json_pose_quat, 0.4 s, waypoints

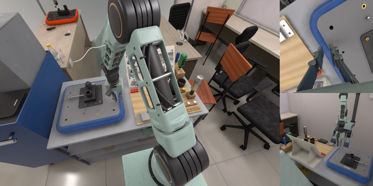R 482 155 118, 2 0 -100, 22 98 1, 21. Base. Camera -7 118 772, 61 -14 -78, -23 -97 0
{"arm": {"position": [0.482, 0.155, 0.118], "rotation": [0.009, 0.108, 0.994, 0.002], "gripper": 0.021}, "base": [0.000, 0.000, 0.000]}

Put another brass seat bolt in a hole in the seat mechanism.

{"arm": {"position": [0.440, 0.011, 0.107], "rotation": [0.005, 0.235, 0.972, 0.000]}}
